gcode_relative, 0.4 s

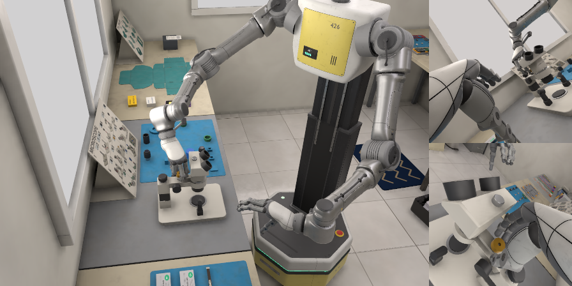R 708 -189 930, 1 -1 -100, 28 96 -1, 34, tips 14 25 134, 26 76 135, 6 76 135, -11 43 71. L 672 157 927, 30 -68 -67, -27 61 -74, 104, tips 9 10 133, 25 -112 135, 6 -113 135, -11 -113 131. Base. Camera 1396 696 1891, -57 -57 -59, -71 70 1

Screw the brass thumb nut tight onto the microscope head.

T1 G91 G1 X0.4 Y-0.4 Z0.9 A0.0 B0.0 C0.0 S25.1
T1 M100 (thumb) 1.0 4.7 0.0
T1 M100 (index) -1.0 -4.1 0.0
T1 M100 (middle) -0.4 -5.0 0.0
